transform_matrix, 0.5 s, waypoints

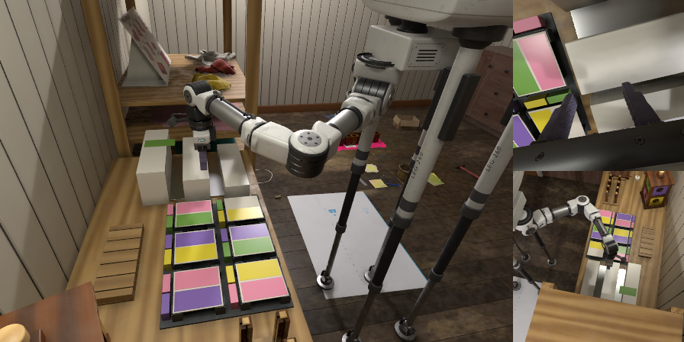R 747 -52 141, 0 -4 -100, 1 -100 4, 62. Base. Camera 753 798 659, -18 -82 -55, -98 19 4
matrix: 1.000 0.012 -0.002 0.747 0.012 -0.999 -0.040 -0.052 -0.003 0.040 -0.999 0.141; gripper: 0.062
base: 0.000 0.000 0.000

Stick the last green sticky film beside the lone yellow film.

matrix: 1.000 0.013 0.010 0.845 0.013 -1.000 -0.013 -0.200 0.010 0.013 -1.000 0.156
